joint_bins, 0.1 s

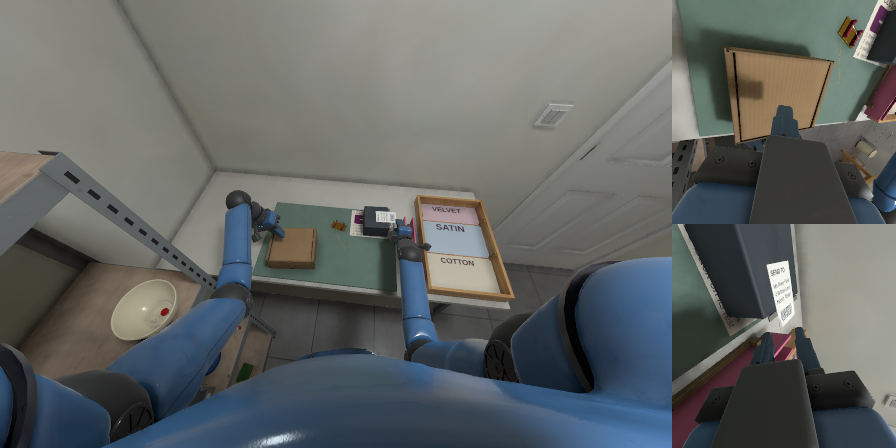R joints 14 -1 86 5 -23 -96, 607 -337 110, 87 -18 -47, 46 -8 88, 32. L joints 3 28 70 25 -99 -10, 600 148 150, -1 -42 -91, -19 -89 42, 0. Torso joints 740. Base. Head -7 55. Camera 101 -9 896, 57 -7 -82, -12 -99 0

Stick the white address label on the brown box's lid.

128 130 125 128 129 128 88 128 128 128 128 128 128 8 128 128 128 128 128 128
